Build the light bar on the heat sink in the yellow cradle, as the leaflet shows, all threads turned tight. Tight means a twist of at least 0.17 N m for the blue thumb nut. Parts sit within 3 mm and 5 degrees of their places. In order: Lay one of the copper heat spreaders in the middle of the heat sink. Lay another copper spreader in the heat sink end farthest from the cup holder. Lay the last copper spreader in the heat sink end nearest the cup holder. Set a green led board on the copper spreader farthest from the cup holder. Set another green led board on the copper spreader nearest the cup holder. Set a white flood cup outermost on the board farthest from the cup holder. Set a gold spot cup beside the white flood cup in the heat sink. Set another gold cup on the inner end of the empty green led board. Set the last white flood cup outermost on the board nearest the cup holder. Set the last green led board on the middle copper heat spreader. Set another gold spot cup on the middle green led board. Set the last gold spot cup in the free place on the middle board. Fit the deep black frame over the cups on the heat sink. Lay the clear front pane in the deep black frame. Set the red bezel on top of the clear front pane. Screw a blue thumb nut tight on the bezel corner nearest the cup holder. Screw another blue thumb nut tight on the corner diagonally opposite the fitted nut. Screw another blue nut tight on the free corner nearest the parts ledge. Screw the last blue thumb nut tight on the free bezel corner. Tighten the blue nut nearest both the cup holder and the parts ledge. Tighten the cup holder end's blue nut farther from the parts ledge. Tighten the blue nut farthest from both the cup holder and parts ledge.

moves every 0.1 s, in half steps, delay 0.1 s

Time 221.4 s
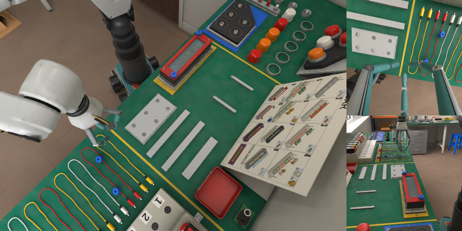C569 R439649287501600500419501441033t500477700i520511700m480512699e355566312

R429552406499458501500
R444570423499466501500e482532505
R464572451499478501500e492528500
R481560476e500518497
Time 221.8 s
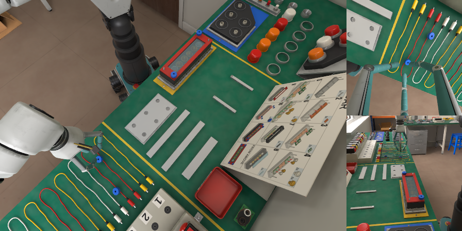C569 R431659275500600501431501428033t500477700i520512700m480512699e351572313

R494542494
R500524500
hold
hold
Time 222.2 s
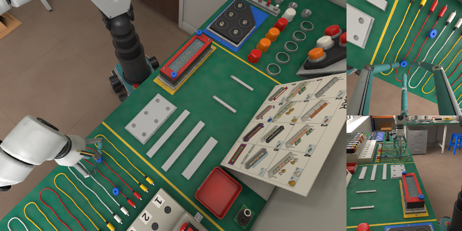C569 R430665273500600500432500427033t500477700i520511700m480512699e352573312

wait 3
R501496504
R503496506
hold
R503496503
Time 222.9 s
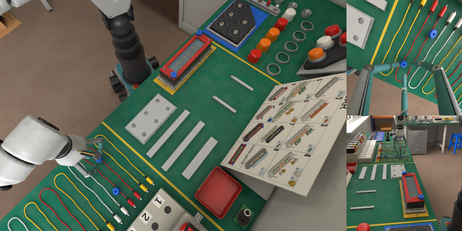C569 R430665274500600500432500427033t500477700i520511700m480512699e352573312

hold
hold
hold
R493502496513500487500
R488508489525500474500
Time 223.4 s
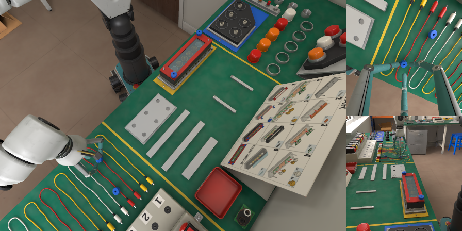C569 R430664274500600500432500427033t500477700i520511700m480512699e351574312

R483516483538500461500
R486522486540498458500
R494526492533500465500
R503528500522500474500t500503500i498499500m502499500
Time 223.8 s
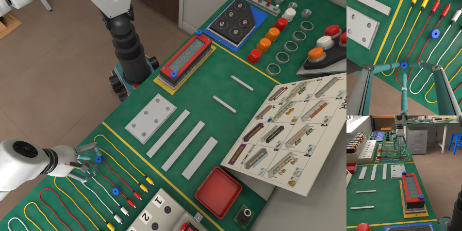C569 R429667272520596521435529429033t500477700i520511700m480512699e347581314

R506524506511500486500t500505500i496497500m504498500
R506516508t500505500
R504508507t500505500i496497500m504498500
R503502506500500500500t500505500i495498500m504498500
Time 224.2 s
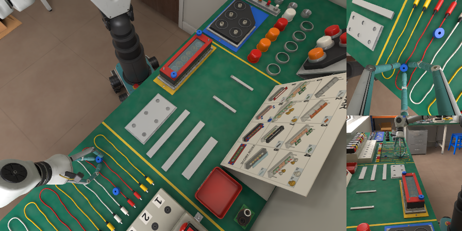C569 R430671273528592528438540432024t500482700i516509700m484510699e347584314

Rt500505500i495498500m504497500
Rt500503499i497498499m503498499
Rt500506497i492495496m508495496
Rt500508496i489493495m511493495
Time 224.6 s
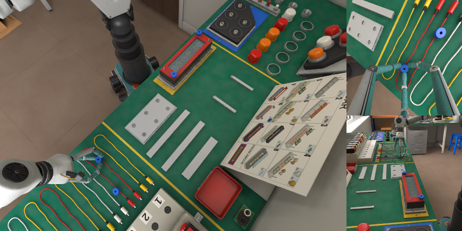C569 R430672273528592528438540432020t500484699i515508700m485509699e347584314

Rt500508497i489494496m510494496
hold
hold
hold
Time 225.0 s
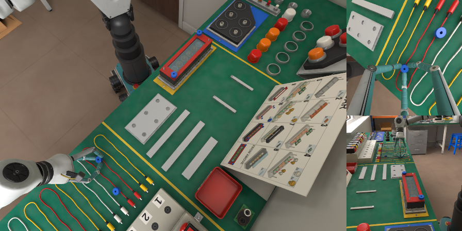C569 R430672273528592528438540432019t500485699i514508699m485509699e347584314

R500480503
R501460504
R509428511
R519406524500496500500e497470503
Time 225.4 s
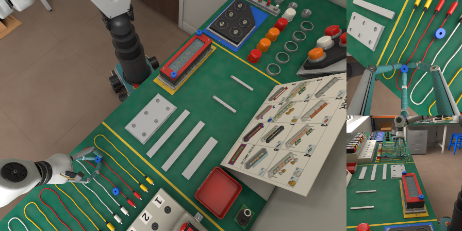C569 R431668273528592528438540432019t500485699i514508699m485509699e347583314

R539400543499480501500
R559406563496458504500
R578426581493440507500
R588446593492432506500
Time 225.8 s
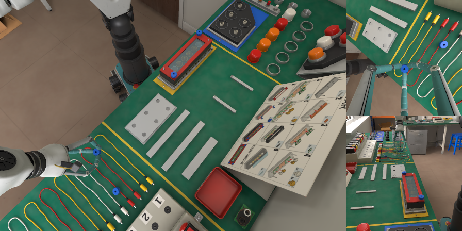C569 R439651282521593530452537421019t500485699i514508699m485509699e351576312

R592466600492432506500e577470463
R594480605492436503500e580468466
R595490606492438503500
R597494607490436502500
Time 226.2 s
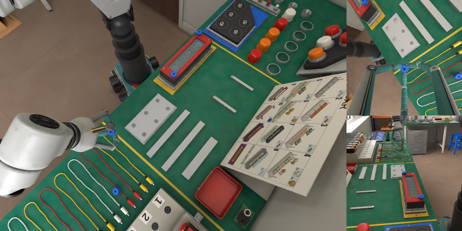C569 R451647297508595531480532407019t500485699i514508699m485509699e365570306

R595496606492436500500
R595496606490436499500
R594498607491436497500m511495497e614482480
R595498609491434497500e623480485
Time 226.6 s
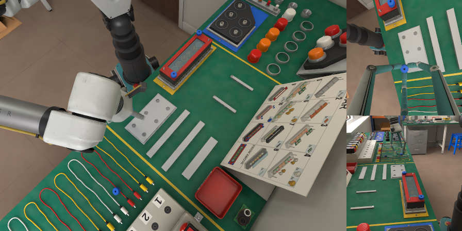C569 R467647314497596526516527405019t500485699i514508699m485509699e383567301

R595498609491434497500e624478492
R592498609490434496500e629482499
R591496607491436494500e627488506
R591496607493436493500e630490515
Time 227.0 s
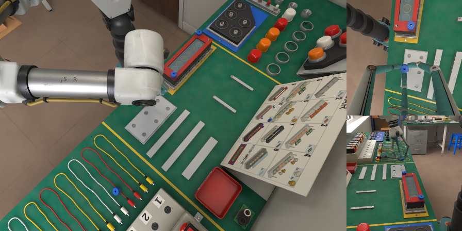C569 R482647332489598518551521417019t500485699i514508699m485509699e406563301

R591496607493436493500e629492522
R591498607494434492500e629492530
R590498609494434492500t500506498i489495496
R590498609496436490500
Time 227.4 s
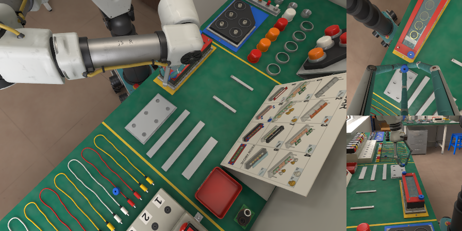C569 R497647349488599510580516442019t500485699i514508699m485509699e429561306

R590498609496436490500
R589498606496436490500
R589498606497434489500e609498563
R589498606497434489500e604504568
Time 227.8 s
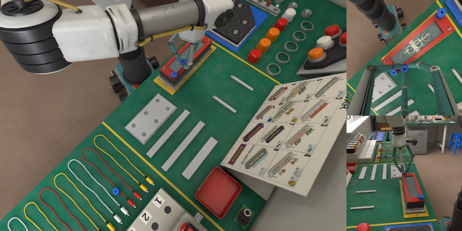C569 R512647366490599503596510475019t500485699i514508699m485509699e450562316

R589498606500436489500e593504568
R588498605500436489500e592512572
R585498599501444490500
R577502593501450490500
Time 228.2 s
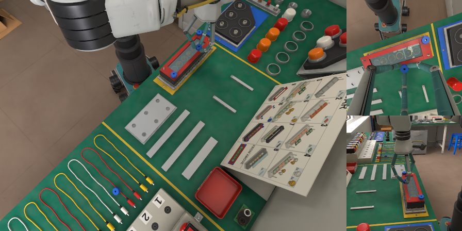C569 R528647383496600500599504513019t500485698i514508699m485509699e466563328

R561506573501458493500
R540512550501464493500
R522512527501478496500
R509510511
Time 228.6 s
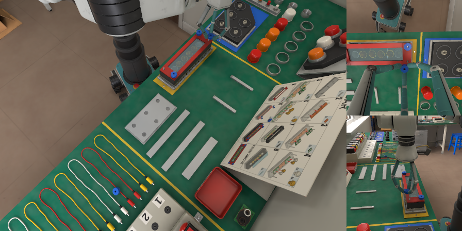C569 R538649395499600500593501537019t500485698i514508699m485509699e474566335

hold
hold
hold
hold
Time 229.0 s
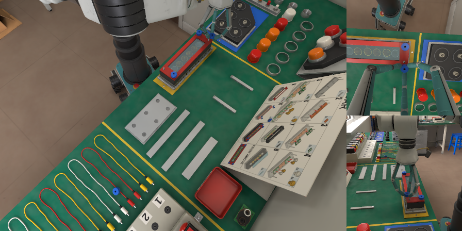C569 R539650396500600500592500539019t500485698i514508699m485509699e474566335

hold
hold
R496500501
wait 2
Rt500505499m511494496
hold
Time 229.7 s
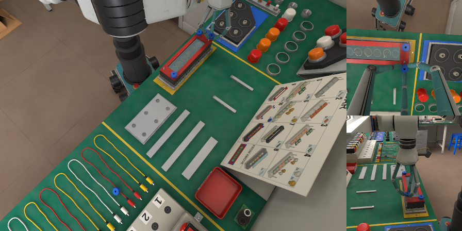C569 R538650396500600500592500539019t500485699i514508699m485509699e474566335

hold
R492504506
R485510513
R485514513
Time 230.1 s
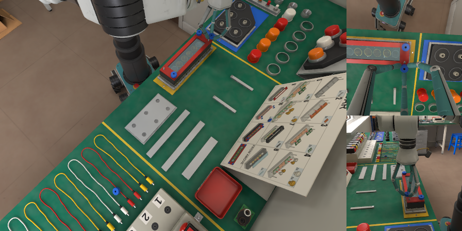C569 R537651396500600500592500539020t500484699i514508699m485509699e473566335

R492514509
R496512504
R499510501
R499510501
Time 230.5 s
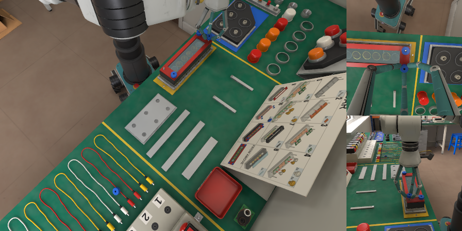C569 R536653397500600500592500539020t500484699i514508699m485509699e474567335

R499510501
hold
Rt500508498i490494497m510494497
hold
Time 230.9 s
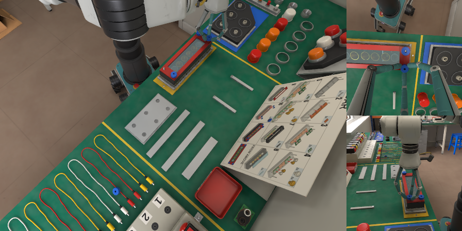C569 R536654397500600500592500539019t500486699i514509699m485509699e474568335

hold
R499500501500548500500
R500500503500598500500
R500500503500638500500t500505498i488494496e500474508
R500500503500648500500
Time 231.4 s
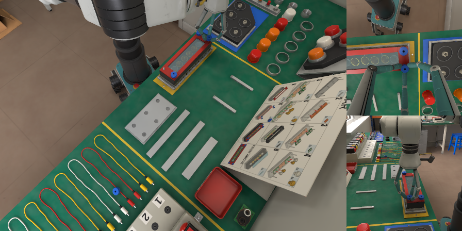C569 R536654397500600500600500508019t500486699i515508699m486510699e474566335

R500500503500650500500
R500500503500652500500
R501500501500652500500
R501500501500652500500e499468513
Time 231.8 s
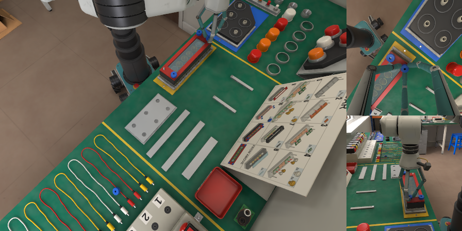C569 R537654397500600500562500421019t500485698i515508699m486510699e474561337

R500500500500652500500
R500500500500654500500i488496496m508493497
R500500500500654500500
R500500500500652500500e498460520
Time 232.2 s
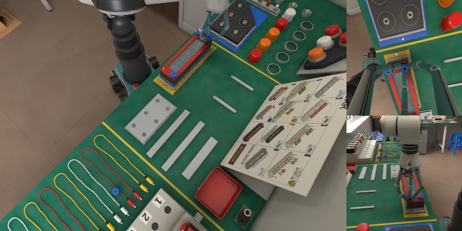C569 R537654397500600500489500401019t500485698i515508699m486509699e474556340

R500500500499652499500
R499500501499652499500
R499500501500652500500
R497500500500652500500
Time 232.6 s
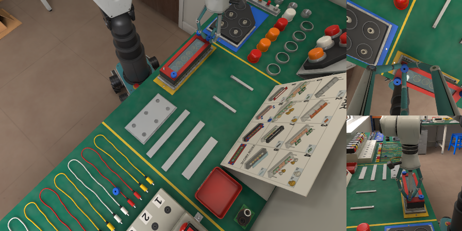C569 R537654397500600500411500455019t500485698i514508699m485508699e473548344

R497500500500652500500
R497498500500652500500e496454535
R497500500500652500500i488497496m510495496e496460533
R497500500500652500500e496470524
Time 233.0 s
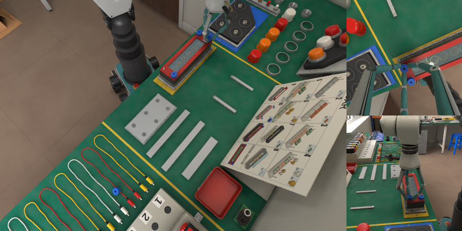C569 R537654397500600500405500530019t500484698i514508699m485508699e473541350

R499500501500652500500e500492508
R499498501500652500500e501506496
R499498501500652500500t500507499i490496497e501508493
R499498501500652500500e499500499
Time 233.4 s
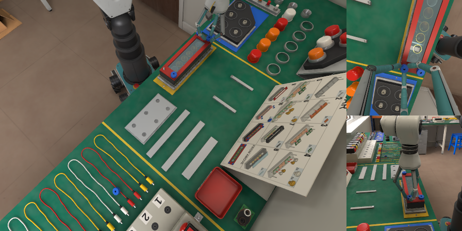C569 R537655397500600500463500593019t500485698i514509699m485509699e473540351

R497498503500652500500
R497500503500644500500t500504499i492496497m508495497
R497500503500606500500t500501499i497499499m503498499
R499500501500560500500t500499500i500501500m499500500
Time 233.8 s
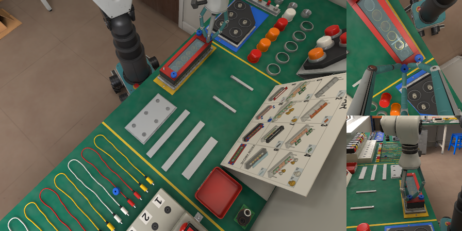C569 R537655397500600500546500589020t500485699i514509699m485509699e472535355

R499500501t500499500i501501500
Rt500498500i502501500m498501500
Rt500497500i502501500m498501500
Rt500497500i502502500m497501500
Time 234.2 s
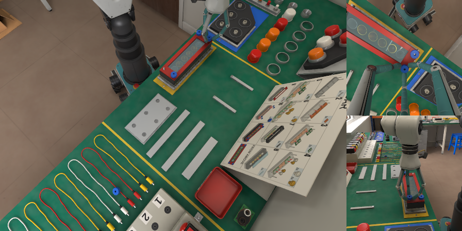C569 R536655397500600500560500580024t500483699i516510699m483510699e472535356

Rt500496500i502501500m498501500
Ri502501500
R500498503499474499500
R500498503499430499500t500499500
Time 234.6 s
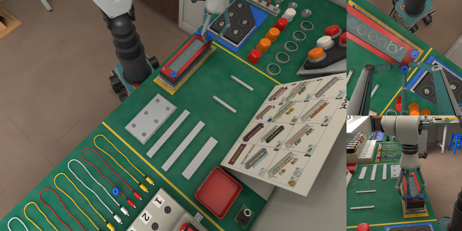C569 R536655397500600500560500580030t500479699i519511699m481511699e472535356

R500498503500386500500
R500498500500364500500
R501498501500356500500
R500498503500354500500
